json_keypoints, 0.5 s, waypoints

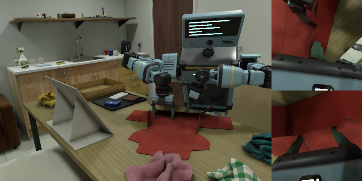R 501 -208 15, 1 0 -100, 3 100 0, 94. L 451 -85 44, 1 -36 -93, -100 -1 0, 0. Base. Camera 1561 56 475, -90 -35 -27, -35 93 -6
{"right": {"points": [499.3, -207.8, 134.9, 499.0, -264.9, 15.0, 502.5, -151.1, 14.8]}, "left": {"points": [449.7, -42.7, 155.7, 440.5, -85.6, 43.6, 460.5, -85.4, 43.7]}, "base": [0.0, 0.0, 0.000]}

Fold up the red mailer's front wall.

{"right": {"points": [499.3, -209.0, 122.9, 497.4, -267.2, 3.3, 499.9, -152.6, 2.5]}, "left": {"points": [454.6, -42.8, 145.5, 445.8, -84.5, 32.9, 465.8, -84.2, 32.9]}}
